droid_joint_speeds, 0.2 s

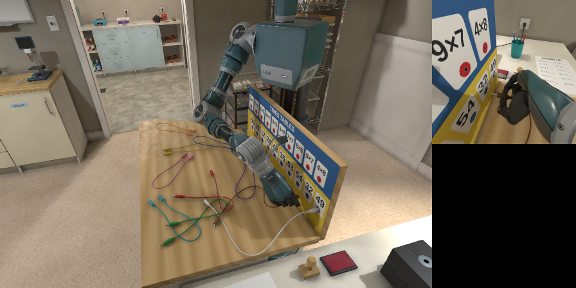R joints 37 8 -74 92 57 -50 22, 325 266 76, -47 30 -83, 55 84 0, 1, tips 17 35 107, 19 56 108, 7 45 63, -10 43 56, -22 42 51. Torso joints 766. Base. Camera 906 508 689, -58 -60 -55, -70 71 -4

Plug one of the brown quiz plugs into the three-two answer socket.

[-0.03, -0.03, -0.02, 0.02, -0.07, 0.00, 0.06, 1.00, 0.000, -0.017, 0.012, -0.006, 0.021, 0.012, 0.000, 0.000, 0.000, 0.000, 0.000, 0.000, 0.000, 0.000, 0.000, 0.000, 0.000, 0.000, 0.00]
